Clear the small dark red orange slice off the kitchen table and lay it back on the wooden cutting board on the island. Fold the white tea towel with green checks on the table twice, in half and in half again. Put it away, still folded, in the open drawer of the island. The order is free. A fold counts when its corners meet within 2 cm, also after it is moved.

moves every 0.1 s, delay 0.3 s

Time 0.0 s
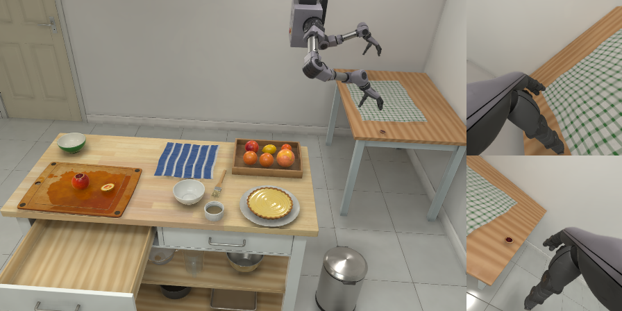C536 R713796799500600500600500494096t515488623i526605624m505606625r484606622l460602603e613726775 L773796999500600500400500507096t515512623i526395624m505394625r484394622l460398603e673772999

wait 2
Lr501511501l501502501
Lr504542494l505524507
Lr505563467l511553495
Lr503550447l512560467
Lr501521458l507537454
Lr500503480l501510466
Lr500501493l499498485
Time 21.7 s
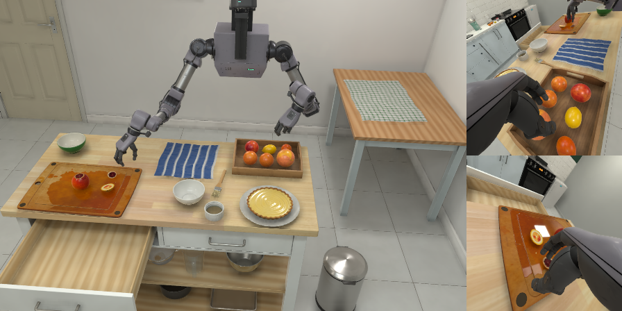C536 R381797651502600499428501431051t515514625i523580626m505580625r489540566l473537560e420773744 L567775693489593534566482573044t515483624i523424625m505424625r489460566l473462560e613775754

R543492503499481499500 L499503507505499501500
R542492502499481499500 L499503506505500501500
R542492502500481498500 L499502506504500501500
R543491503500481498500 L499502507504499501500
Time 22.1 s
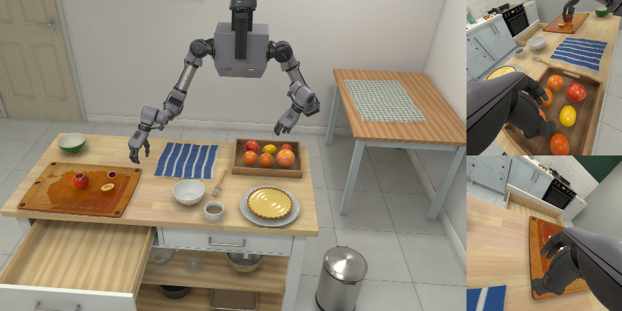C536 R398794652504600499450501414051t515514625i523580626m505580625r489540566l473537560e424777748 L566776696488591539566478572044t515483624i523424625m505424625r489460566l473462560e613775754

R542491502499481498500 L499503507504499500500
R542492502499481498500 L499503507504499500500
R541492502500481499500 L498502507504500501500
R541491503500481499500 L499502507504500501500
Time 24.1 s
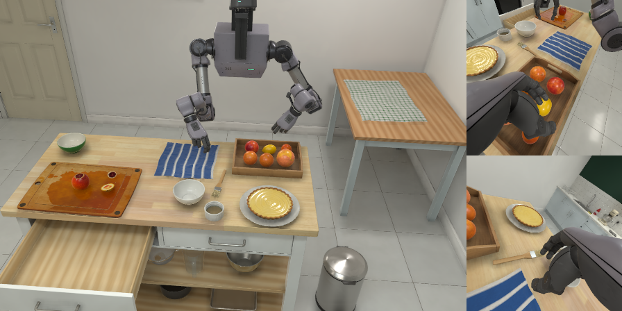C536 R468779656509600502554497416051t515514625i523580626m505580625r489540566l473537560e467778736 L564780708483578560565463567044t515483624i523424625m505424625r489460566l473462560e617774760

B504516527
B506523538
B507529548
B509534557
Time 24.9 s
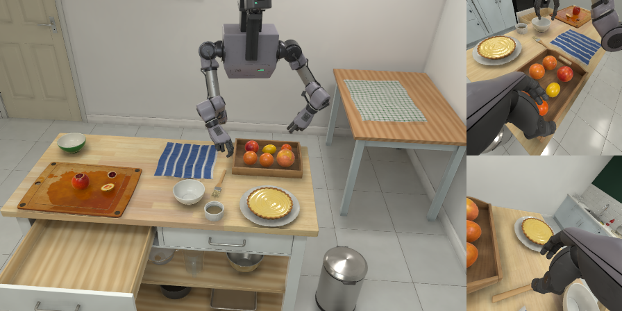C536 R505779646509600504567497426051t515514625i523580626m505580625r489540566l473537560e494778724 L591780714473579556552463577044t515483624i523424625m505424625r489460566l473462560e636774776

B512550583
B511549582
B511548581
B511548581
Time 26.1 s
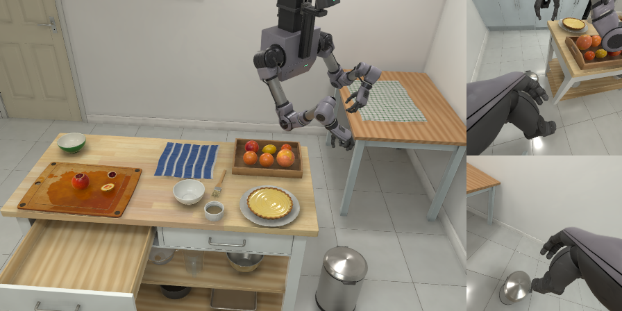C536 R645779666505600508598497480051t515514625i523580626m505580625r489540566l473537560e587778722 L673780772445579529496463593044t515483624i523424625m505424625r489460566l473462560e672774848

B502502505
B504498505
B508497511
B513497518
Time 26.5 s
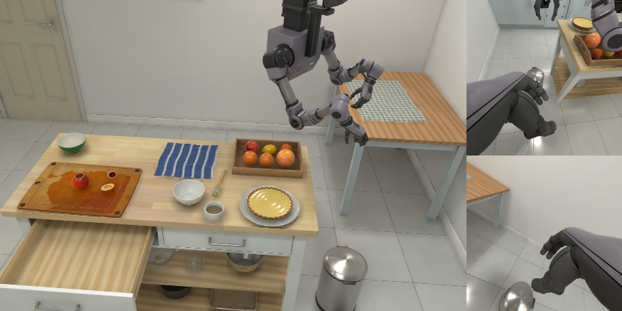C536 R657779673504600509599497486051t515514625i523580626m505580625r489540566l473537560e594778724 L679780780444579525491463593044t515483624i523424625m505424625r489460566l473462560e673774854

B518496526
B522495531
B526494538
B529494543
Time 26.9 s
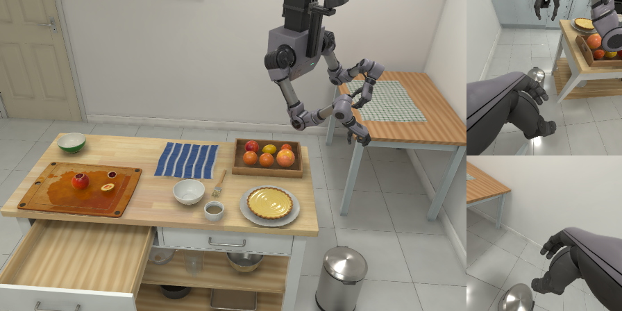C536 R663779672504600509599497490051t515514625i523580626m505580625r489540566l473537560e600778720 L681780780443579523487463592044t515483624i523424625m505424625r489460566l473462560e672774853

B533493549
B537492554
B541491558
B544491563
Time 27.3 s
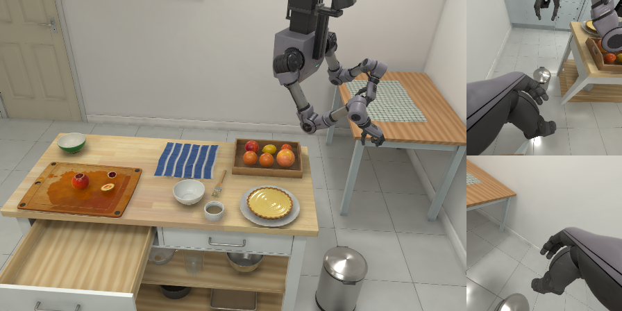C536 R682779672503600509600497501051t515514625i523580626m505580625r489540566l473537560e615778712 L688780781440579517477463590044t515483624i523424625m505424625r489460566l473462560e671774853

B548491569
B549490571
B553490575
B556489580
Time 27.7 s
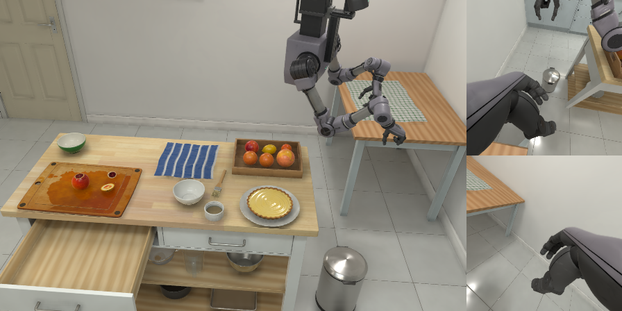C536 R712779676501600510598497518051t515514625i523580626m505580625r489540566l473537560e640778704 L699780784438579506462464585044t515483624i523424625m505424625r489460566l473462560e670774853

B557489583
B559489585
B560489587
B561489587
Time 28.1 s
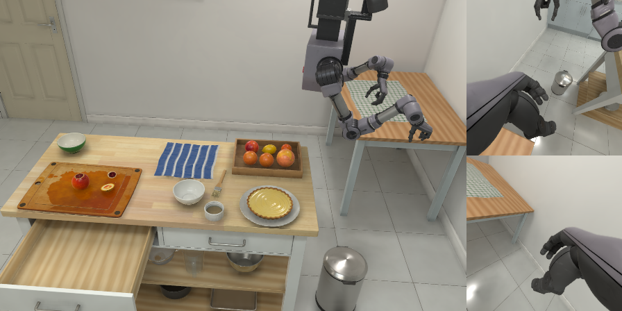C536 R748779688499600510592497539051t515514625i523580626m505580625r489540566l473537560e672778700 L712780791439579492444464574044t515483624i523424625m505424625r489460566l473462560e668774852

B561489588
B563489590
B563489590
B562489589
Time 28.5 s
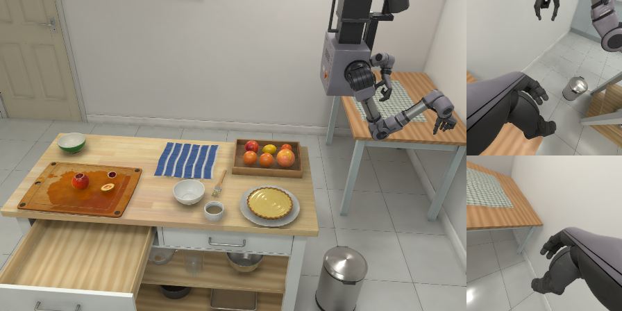C536 R784779711497600509579497561051t515514625i523580626m505580625r489540566l473537560e709778704 L723780802442579477427463558044t515483624i523424625m505424625r489460566l473462560e666774850

B562489589
B562489589
B560489586
B559489585
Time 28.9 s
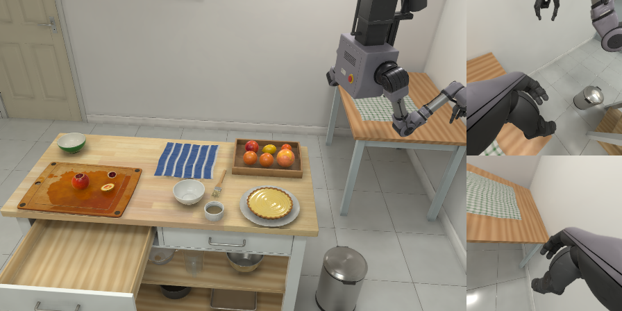C536 R814779744494600508561497579051t515514625i523580626m505580625r489540566l473537560e744778718 L733780817450579463415463538044t515483624i523424625m505424625r489460566l473462560e665774848

B557489583
B555490579
B552490575
B549490571
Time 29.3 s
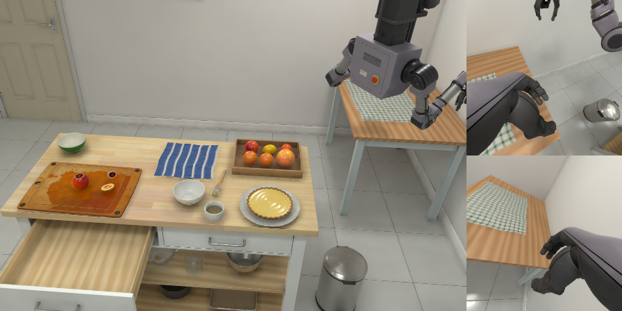C536 R835779782493600506540497592051t515514625i523580626m505580625r489540566l473537560e772778739 L738780832461579452408464515044t515483624i523424625m505424625r489460566l473462560e665774846

B548490569
B544491564
B542492560
B538492554
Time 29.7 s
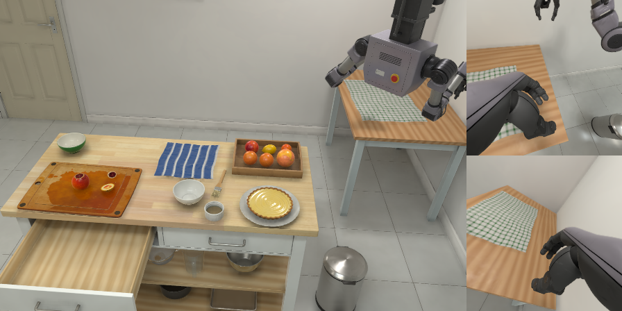C536 R845779818491600504519497598051t515514625i523580626m505580625r489540566l473537560e792778762 L739780846472579445407464496044t515483624i523424625m505424625r489460566l473462560e665774844

B534492549
B529493543
B526494538
B520498532
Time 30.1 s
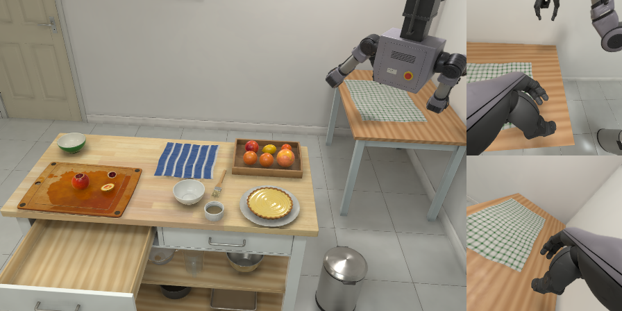C536 R847779847491600503503497600051t515514625i523580626m505580625r489540566l473537560e804778782 L738780857481579441409464480044t515483624i523424625m505424625r489460566l473462560e665774843

B514502525
B509505519
B506504512
B503502506
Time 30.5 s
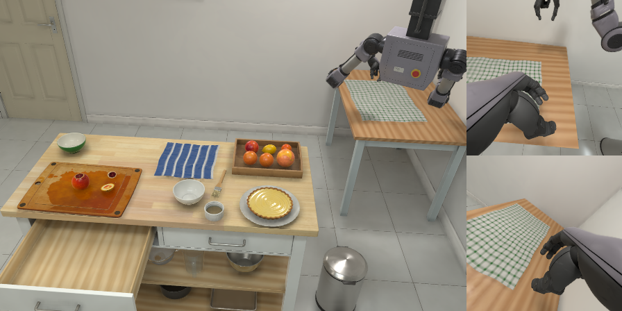C536 R845779865491600502492497600051t515514625i523580626m505580625r489540566l473537560e808778794 L736780864487579439412464471044t515483624i523424625m505424625r489460566l473462560e664774842

hold
hold
hold
hold
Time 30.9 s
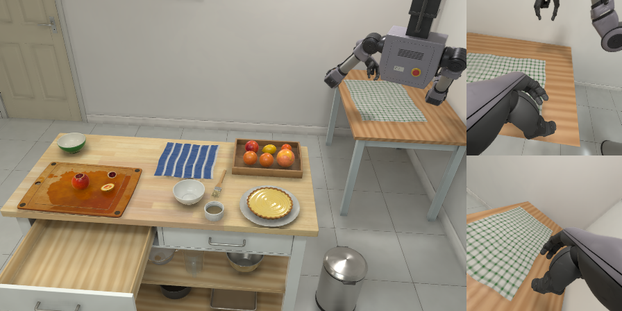C536 R842779871490600502489497599051t515514625i523580626m505580625r489540566l473537560e807778798 L733780866489579439413463468044t515483624i523424625m505424625r489460566l473462560e662774842

R501509499t500501500i500499500 L500509499502497500500
R501520497 L500519498504493500500
R501532494t500505500i500497500m500498500r500500499l500500499 L500531496505489499500
R501540493500499500500t500501500i500498500m500499500r500499500l500501500 L500539496507486499500
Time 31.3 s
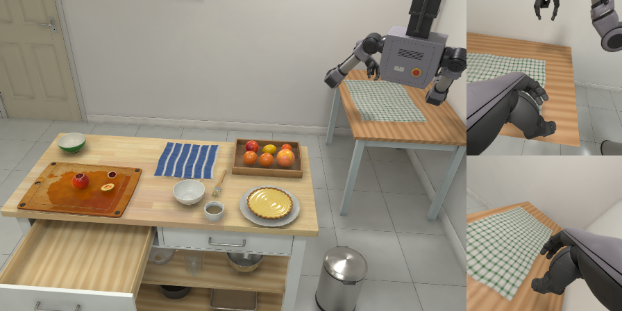C536 R842779871490600502489497599050t515514625i523580626m505580625r489540566l473537560e807778797 L733780866489579439413463468044t515483624i523424625m505424625r489460566l473462560e662774841

R502544493t500501500m500499500r500499500l500501500 L499544495508484499500
R503545492t500506499i500496499m500497499r500500499l500500499 L500545494509484499500
R502544493t500501500i500499500m500499500r500501500l500499500 L499544495509485499500
R502545493m500499500 L499545495509484499500
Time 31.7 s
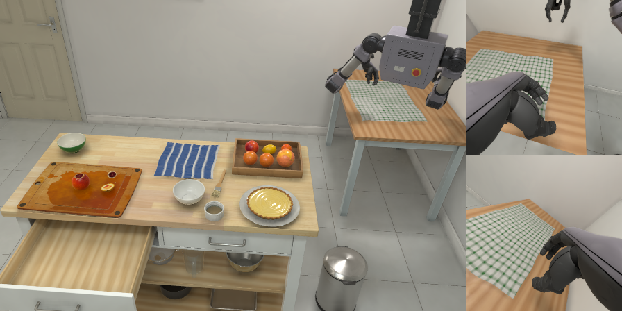C536 R842793869490599502488497599046t515517625i523577626m505578625r489540566l473538559e806783788 L733793865500583445419468451044t515483624i523424625m505424625r489460566l473462560e664781822

R502544493501499500500r500500501l500500501 L499544495509484500500
R502546493 L500545495510484500500
R503546493 L501546495510484499500
R502544493 L500545495509484499500
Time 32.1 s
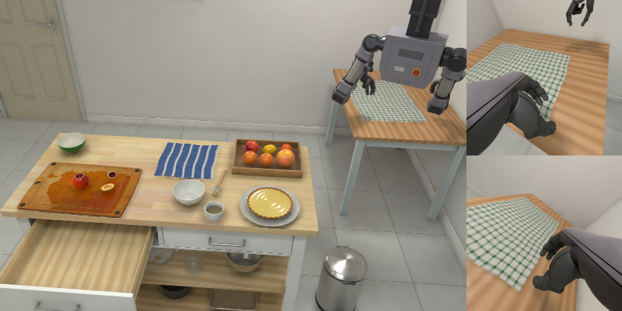C536 R843812866490599502488497599043t515518625i523576626m505577625r489540566l473537559e805786779 L733812864513589456432476431044t515483624i523424625m505424625r489460566l473462560e672784797

R501544493500499500500 L499545495509484500500
R502542493 L500543495509484500500
R503535494 L501536495508487499500
R501526496 L501527496506490499500
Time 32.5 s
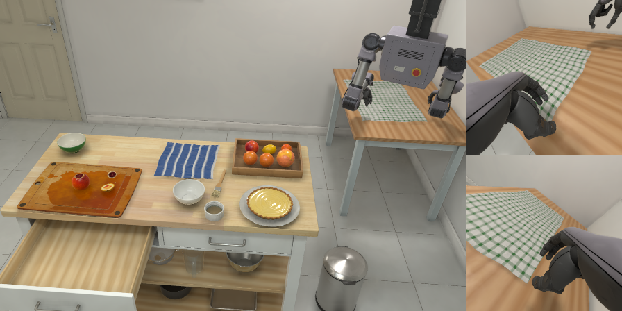C536 R844831863490599502487497599044t515518625i523576626m505577625r489540566l473538560e806787774 L734830862522593471449486415044t515483624i523424625m505424625r489460566l473462560e682781778

R500514499 L500514498
R500505500 L501505500
hold
hold
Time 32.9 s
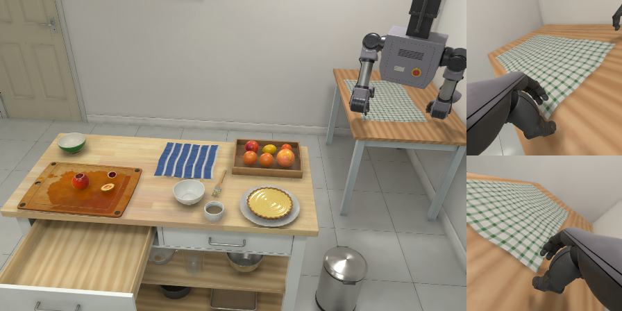C536 R844844860490599502486497599044t515518625i523576626m505577625r489540566l473538560e807787773 L734844861527595484464494407044t515483624i523424625m505424625r489460566l473462560e688779771

R498507506500501499500 L503507506503501502500
R496514513499501498500 L506514511506503505500
R495521519498502496500 L509521515508505507500
R496524519498502496500 L509524514509507508500
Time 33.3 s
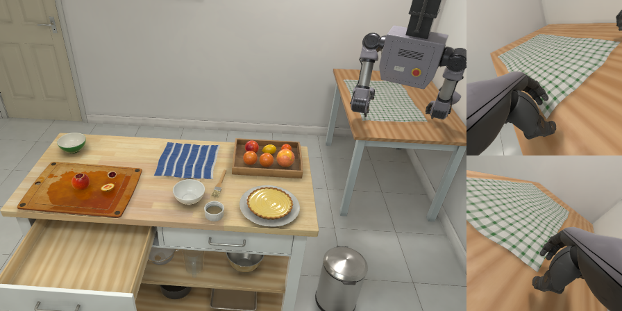C536 R845844861490599502486497599044t515518625i523576626m505577625r489540566l473538560e807787773 L734844861526595485464495407044t515483624i523424625m505424625r489460566l473462560e689779771

R496523512 L506522509507507507500
R499518505 L503518504504505505500
R500513501 L501514501502504504500
R500510499500500499500 L501510500502503503500
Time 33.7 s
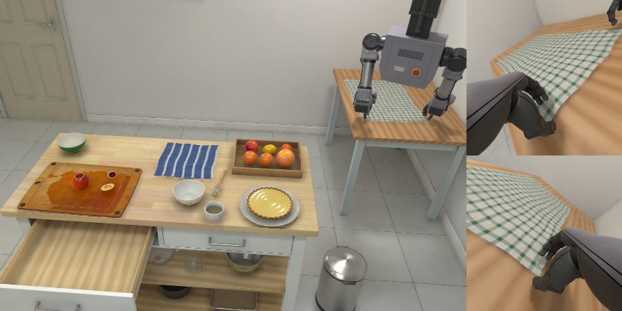C536 R843853868494600500489500599044t515518625i523576626m505577625r489540566l473538560e805785782 L737853867516599494457502410044t515483624i523424625m505424625r489460566l473462560e695782776

R500506500
L500503499500501501500
Lm500498500
Rm500501501 Lm500498501
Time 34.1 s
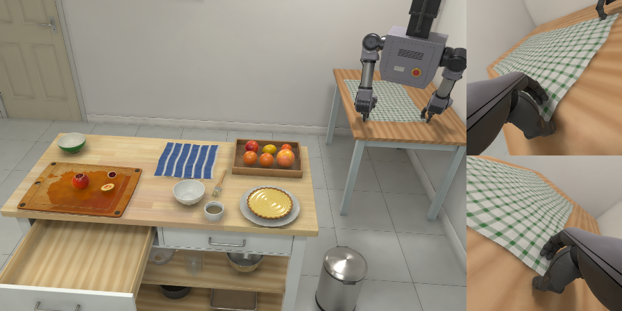C536 R843858868495600500489499599043t515517625i523576626m505576624r489540566l473538560e806784783 L737858868511599497452503412043t515483624i523424625m505425625r489460566l473462560e696782777

R499503498t500503500i500498500m500500501 Lt500498500i500502500m500500501
Rt500506500i499495500m500496501 Lt500495500i500505500m500504501
L499503498i500505500
R499504498500501501500t500506500i499494500m500496501 L499503498499500500500i499505500m500504500
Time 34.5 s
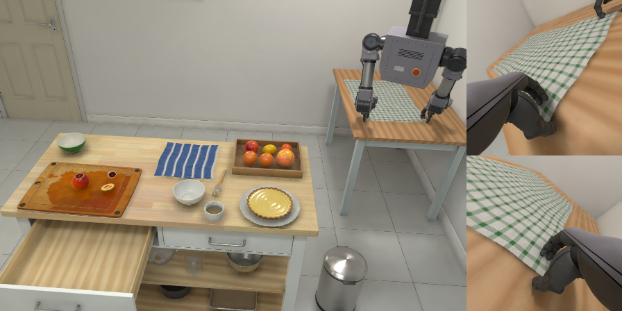C536 R843858869495600500489499599044t515517625i523576626m505576624r489540566l473538560e806784783 L737858868510599497452502413043t515483624i523424625m505425625r489460566l473462560e697782777

R499504497t500505500i499494500m500496501 Lt500496500i499505500m500505500
R499504496500500500500t500506500i499494500m500495501 Lt500496500i499505500
Rt500506500i499494500m500495500 Lt500496500i499506500m500504500
Rt500507500i499494500m500494500 Lt500496500i499506500m500504500
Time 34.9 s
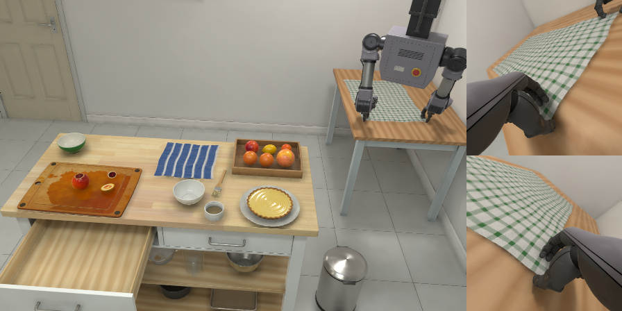C536 R843858869495600501489499599035t515521625i523570626m505572625r489540566l473538560e806785783 L738858868510599497452502413035t515479624i523430625m505428625r489460566l473462560e697782777

Rt500507500i499494500m500494500 Lt500496500i499506500m500504500
Rt500508499i499494500m500495500 Lt500495500i499506500m500504500
Rt500509499i499494500m500494500 Lt500495500i499506500m500504501
Rt500509499i499493500m500494500 Lt500495500i499506500m500504501
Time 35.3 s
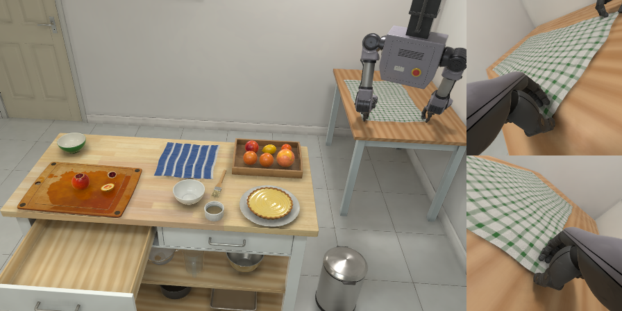C536 R843858869495600501489499599024t515525625i522562626m505567625r489540566l473538560e805785783 L738858868510599497451502413027t515476624i522437626m505431625r489460566l473462560e697782777

Rt500508499i499493499m500495500 Lt500495500i499506500m500499500
Rt500506500i499493499m500495500 Lt500495500i499507500m500498500
Rt500505500i499493499m500495500 Lt500495500i499507499
Rt500506499m500495500 Lt500495500i499506499
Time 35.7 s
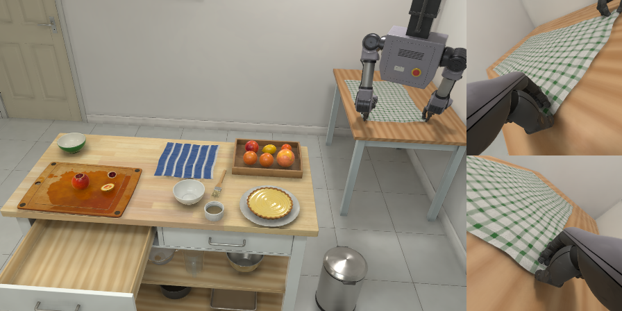C536 R843858869495600501489498599010t515533625i521555626m505561625r489540566l473538560e805785783 L738858869510599497451503413017t515471625i521444626m505434625r489460566l473462560e697783777

Rt500507499m500495500 Lt500494500
Rt500503499i500499500m500495500 Lt500493499
Rm500495500 Lt500493499
Rt501507498i500497499m500498499 Lt500493499
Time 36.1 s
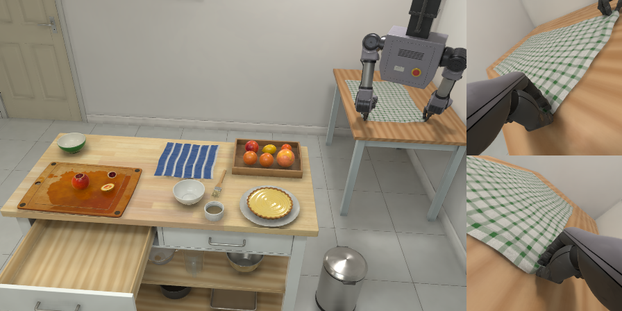C536 R843858869495600501489498599002t515536625i521550626m505555625r489540566l473538560e805785783 L738858868510599497451502413010t515467625i520452625m505432625r489460566l473462560e697782777

Rt501515495i499493497m500496497r500500498l500500498
Rt502523492i499489496m500493496r500500497 Lt500494499
Rt503525491i499487495m500491496r500500497l500500497 Lt500493499
Rt503524491m500492496r500500497
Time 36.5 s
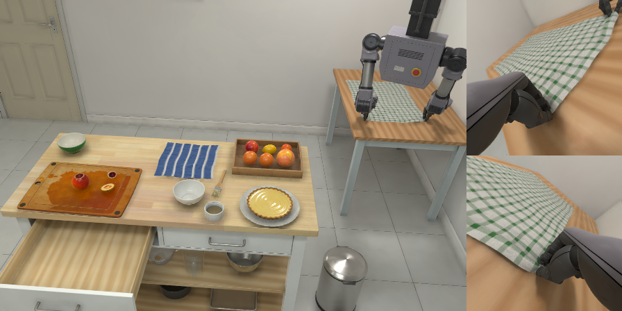C536 R843858869495600501489498599000t515536625i521551626m505552625r489540566l473538560e805785783 L738858868510599497451502413005t515463625i520454624m505432625r489460566l473462560e697782777

R500504498r500500497l500500498 Lt500493499
Rt503524490m500492495r500500497l500500498 Lt500492499
Rr500500497l500500498
Rr500501497l500500498 Lt501492498i500503499m500502500
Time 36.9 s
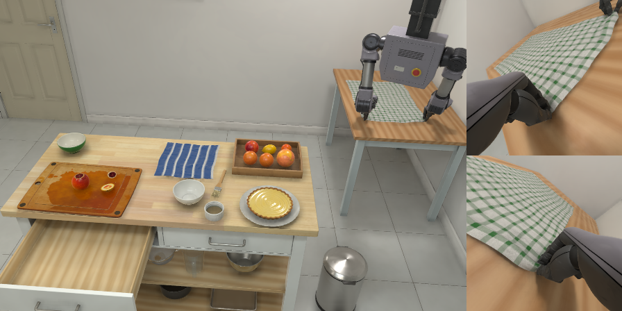C536 R843858869495600501489498599000t515538625i521551626m505551625r489540562l473538557e805785783 L738858868510599497452502413005t515461625i520452625m505431625r489460566l473462560e697782777

Rr500501497l500501498 Lt502485494i499508497m500507498r500500498l500500498
R500499501l500501498 L499499500t503477490i499512495m500511496r500500497
R500493504r500501498l500501498 L499493503t503475489i499513494m500512496r500500497l500500497
R500486507 L499486507499500499500r500500497
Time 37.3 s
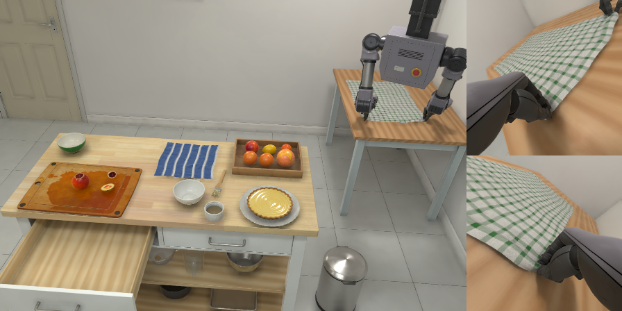C536 R843858868495600501489499599000t515538625i521551626m505551624r488541558l473538554e805785783 L738858868510599497452502413004t514460626i521451625m505431626r489460566l473462560e697782777

R500481509r500502499l500501499 L500481510t505480491i499514494m500503499r500500497l500500498
R500486507l500501499 L500485508r500500497l500500498
R501494503l500501499 Lr500500497l500500498
Lt506481492r500499497l500500498
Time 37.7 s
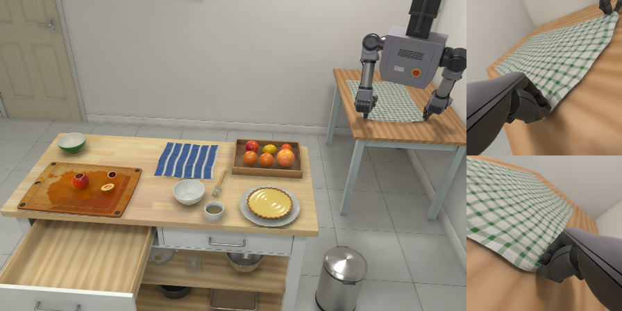C536 R843854870495600501489499599000t514538625i521551626m505551624r488542556l473539552e805784784 L737854870511599496451502413000t512454623i521450625m505440622r489460562l473462557e696783778

Lr500499497l500499498
Ll500499498
Lr500499498l500499498
hold
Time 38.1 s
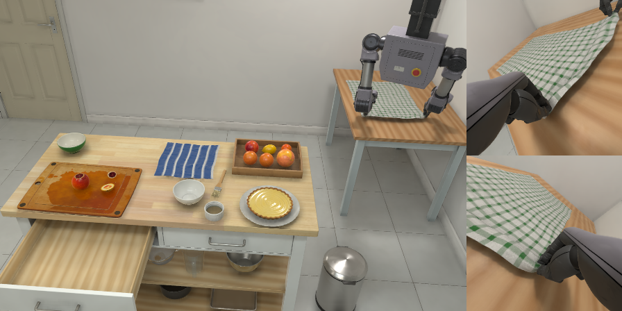C536 R843852872495600501489499599000t514538625i521551626m505551624r488543556l472540551e805784784 L737851871511599496452501413000t512454623i521450625m505440622r488459558l473462554e696783779

R500499502 L500499502r500499499l500499499
R500493507501500501500 L500494507501498500500r500499500l500499499
R500486513501500502500 L500486515502496499500r500499500
R501479520502499504500 L501479523502494498500l500499499
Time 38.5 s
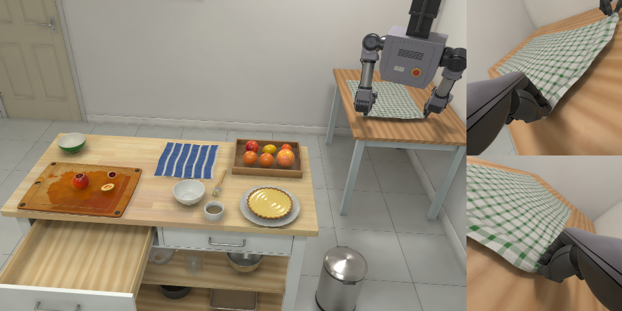C536 R843852872495600501489499599000t514538625i521551626m505551624r488543556l472540551e805784785 L737851871511599496451501413000t512454623i521450626m505440623r488458556l473461552e696783779

R502474526503499504500 L500474529503492498500
R502472528503499504500 L501473531503492499500
R501474525503499504500 L501474529503492499500
R501479520502499504500 L501479524502494499500
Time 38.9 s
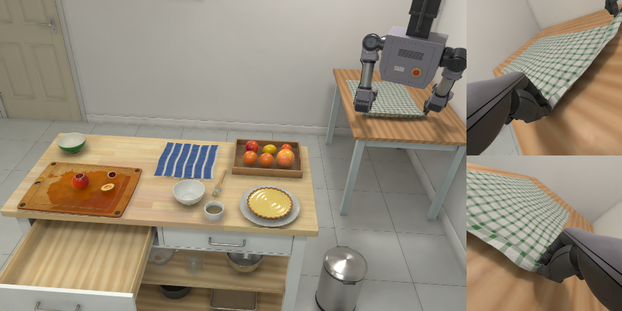C536 R843845878491600503488496599000t514539625i521551626m505550624r488543556l472540551e807782790 L737845878513599499457504410000t512454623i521450626m505440623r488457556l472460551e696784783

R501485515502499503500 L500485516502495499500
L500492508
R500498502 L500498502
hold
